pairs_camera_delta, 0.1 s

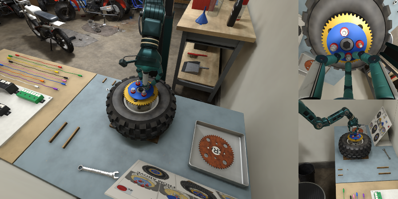R -4 -67 572, -1 64 77, 22 -75 62, 24, tips 0 -20 153, 18 10 153, -18 10 153. Base. Camera 615, 1 -64 -77

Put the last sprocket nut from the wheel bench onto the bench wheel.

position x=+0 y=-5 z=-6 rotation rx=+0.0 ry=+1.3 rz=+1.5 grip=-1 thumb thumb_x=+0 thumb_y=-1 thumb_z=+0 index index_x=+0 index_y=+0 index_z=+0 middle middle_x=+0 middle_y=+0 middle_z=+0 | base forward=+0 left=+0 turn_left=+0.0
